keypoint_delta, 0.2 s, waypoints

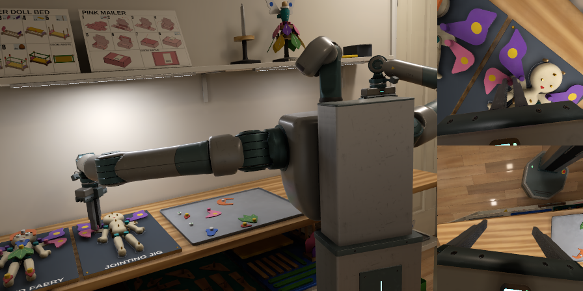R 647 245 1493, 0 100 0, -98 0 -19, 128. L -531 533 1362, 0 100 0, 36 0 93, 15. Base. Camera 1356, -1 18 98, 100 8 0

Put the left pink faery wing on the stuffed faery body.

R500500500500500500500500500 L500506500498500495501500504 B500500500
